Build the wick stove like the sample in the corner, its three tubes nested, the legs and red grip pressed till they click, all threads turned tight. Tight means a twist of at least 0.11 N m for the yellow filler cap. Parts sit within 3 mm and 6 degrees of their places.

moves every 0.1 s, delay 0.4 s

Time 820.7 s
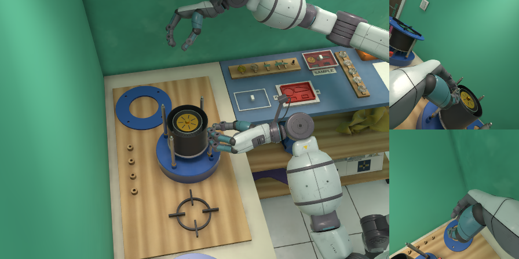C554 R485732513462564433413500549029t522533653i530582655m506583654e636743539 L513751432421533551556505583005t522457653i529432654m506431653e606786332

hold
L499503501
L498503501
L498501499
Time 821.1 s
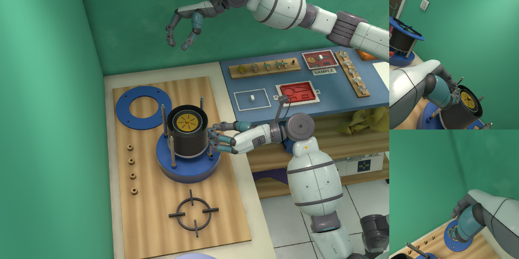C554 R485732513462564433413500549029t522533653i530582655m506583654e636743539 L513751432421533551556505583005t522457653i529432654m506431653e606786332

hold
hold
L499500498
L499501499
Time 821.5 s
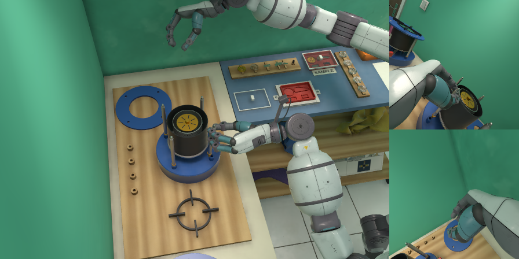C554 R485732513462564433413500549029t522533653i530582655m506583654e636743539 L513751432421533551556505583005t522457653i529432654m506431653e606786332

L500500500
L499499500
L499501500
L499502500
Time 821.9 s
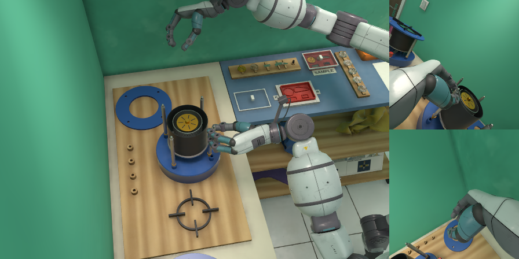C554 R485732513462564433413500549029t522533653i530582655m506583654e636743539 L513751431421533551556505583005t522457653i529432654m506431653e606786332

L500503500
L500503500
hold
hold
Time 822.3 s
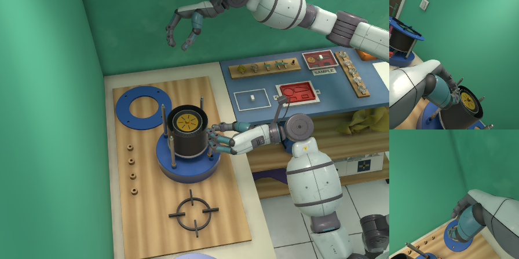C554 R485732513462564433413500549029t522533653i530582655m506583654e636743539 L512751431421533551556505583005t522457653i529432654m506431653e606786332

L498502501
L497502501
hold
L498500501
L499501501
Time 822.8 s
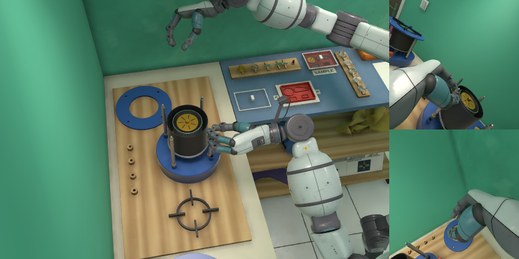C554 R485732513462564433413500549029t522533653i530582655m506583654e636743539 L512751432421533551556505583005t522457653i529432654m506431653e606786332

L500501501
L501499501
L500500502
L500502501
